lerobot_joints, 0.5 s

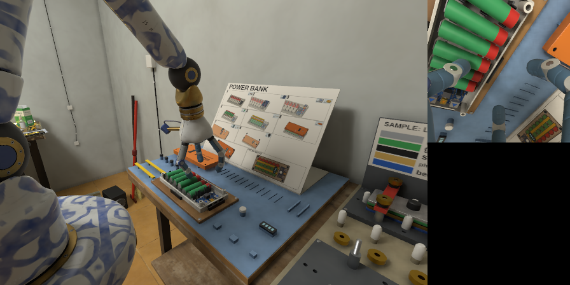R joints -49 18 -35 126 19 30 -9, 440 121 927, 17 3 -98, 97 17 18, 74, tips 0 -45 147, 39 22 146, -39 23 146. Torso joints 530. Base. Camera 197 -349 1184, 48 81 -33, 86 -51 -1
{"j1.pos": -49.3, "j2.pos": 18.2, "j3.pos": -34.6, "j4.pos": 126.1, "j5.pos": 18.8, "j6.pos": 29.7, "j7.pos": -8.6, "grip.pos": 52, "thumb_x.pos": 0.0, "thumb_y.pos": -45.3, "thumb_z.pos": 146.9, "index_x.pos": 38.7, "index_y.pos": 22.3, "index_z.pos": 146.4, "middle_x.pos": -39.0, "middle_y.pos": 22.6, "middle_z.pos": 146.5, "t1.pos": 530.0, "forward.pos": 0.0, "left.pos": 0.0, "turn_left.pos": 0.0}

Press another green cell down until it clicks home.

{"j1.pos": -47.9, "j2.pos": 19.7, "j3.pos": -33.1, "j4.pos": 126.5, "j5.pos": 20.5, "j6.pos": 28.0, "j7.pos": -10.1, "grip.pos": 52, "thumb_x.pos": 0.0, "thumb_y.pos": -45.0, "thumb_z.pos": 146.8, "index_x.pos": 39.0, "index_y.pos": 22.5, "index_z.pos": 146.4, "middle_x.pos": -39.2, "middle_y.pos": 22.9, "middle_z.pos": 146.5, "t1.pos": 529.8, "forward.pos": 0.0, "left.pos": 0.2, "turn_left.pos": 0.0}
